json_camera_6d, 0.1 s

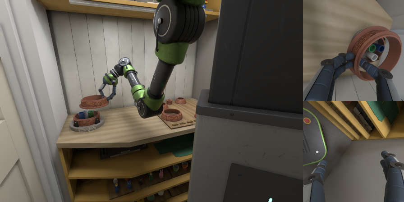R 475 294 698, 10 70 71, 38 -68 62, 126, tips 0 -75 146, 12 74 147, -12 74 147. L -280 -20 881, -27 94 19, -88 -16 -46, 5, tips 0 15 144, 12 -7 146, -12 -7 146. Base. Camera 1239, 0 -95 -32
{"right": {"position": [0.475, 0.294, 0.698], "rotation": [-0.919, -0.209, 0.335, 0.383, -0.681, 0.624], "gripper": 0.126, "thumb": [0.000, -0.075, 0.146], "index": [0.012, 0.074, 0.147], "middle": [-0.012, 0.074, 0.147]}, "left": {"position": [-0.280, -0.020, 0.881], "rotation": [0.401, 0.287, -0.870, -0.876, -0.156, -0.455], "gripper": 0.005, "thumb": [0.000, 0.015, 0.144], "index": [0.012, -0.007, 0.146], "middle": [-0.012, -0.007, 0.146]}, "base": [0.000, 0.000, 0.000]}

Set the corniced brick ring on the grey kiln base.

{"right": {"position": [0.476, 0.294, 0.697], "rotation": [-0.918, -0.210, 0.335, 0.383, -0.681, 0.624], "gripper": 0.126, "thumb": [0.000, -0.075, 0.146], "index": [0.012, 0.074, 0.147], "middle": [-0.012, 0.074, 0.147]}, "left": {"position": [-0.327, 0.005, 0.878], "rotation": [0.429, 0.288, -0.856, -0.861, -0.154, -0.484], "gripper": 0.000, "thumb": [0.000, -0.007, 0.133], "index": [0.012, 0.010, 0.137], "middle": [-0.012, 0.012, 0.137]}, "base": [0.000, 0.000, 0.000]}
